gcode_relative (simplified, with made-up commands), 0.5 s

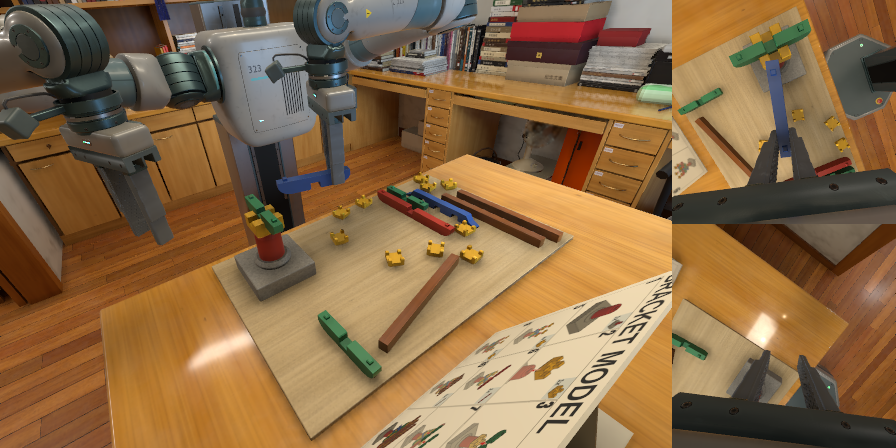R 494 -425 950, 0 0 -100, -90 -43 0, 46. L 528 -95 947, 0 1 -100, -96 28 0, 17. Base. Camera 1012 -413 1223, -70 45 -56, 58 81 -7

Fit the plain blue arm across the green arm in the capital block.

T1 G91 G1 X-5.8 Y-29.1 Z-34.6 A-0.3 B0.2 C-12.8 S46.3
T2 G91 G1 X-32.3 Y-81.7 Z-5.4 A-0.2 B0.1 C11.7 S8.8
